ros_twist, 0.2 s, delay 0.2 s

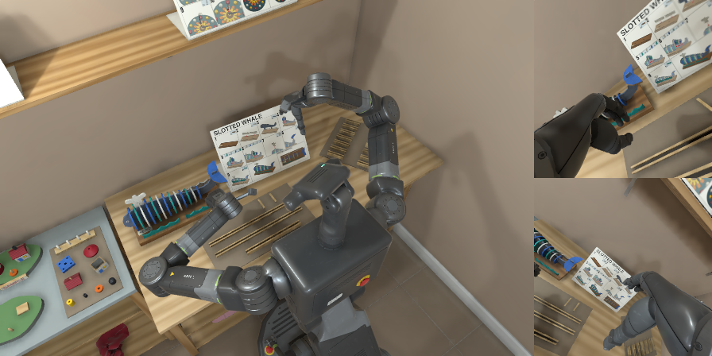R 408 -158 517, 0 0 -100, 100 0 0, 96, tips 15 -12 123, 21 106 124, 4 106 125, -13 107 122, -28 104 102. L 460 131 178, 13 0 -99, -99 -1 -13, 19, tips 15 -30 125, 24 -64 126, 6 -64 125, -10 -41 65, -22 -40 59. Base. Camera -329 355 1360, 54 -30 -79, -53 -85 -4

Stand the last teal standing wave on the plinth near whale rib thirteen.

right_twist: {linear: {x: 0.000, y: 0.000, z: 0.000}, angular: {x: 0.00, y: 0.00, z: 0.00}}
right_gripper: {position: 0.096}
right_thumb: {thumb_x: 0.000, thumb_y: 0.000, thumb_z: 0.000}
right_index: {index_x: 0.000, index_y: 0.000, index_z: 0.000}
right_middle: {middle_x: 0.000, middle_y: 0.000, middle_z: 0.000}
right_ring: {ring_x: 0.000, ring_y: 0.000, ring_z: 0.000}
right_little: {little_x: 0.000, little_y: 0.000, little_z: 0.000}
left_twist: {linear: {x: 0.000, y: 0.000, z: 0.000}, angular: {x: 0.00, y: 0.00, z: 0.00}}
left_gripper: {position: 0.019}
left_thumb: {thumb_x: 0.000, thumb_y: 0.000, thumb_z: 0.000}
left_index: {index_x: -0.002, index_y: 0.003, index_z: -0.005}
left_middle: {middle_x: 0.000, middle_y: 0.000, middle_z: 0.000}
left_ring: {ring_x: 0.000, ring_y: 0.000, ring_z: 0.000}
left_little: {little_x: 0.000, little_y: 0.000, little_z: 0.000}
cmd_vel: {linear: {x: 0.000, y: 0.000}, angular: {z: 0.00}}
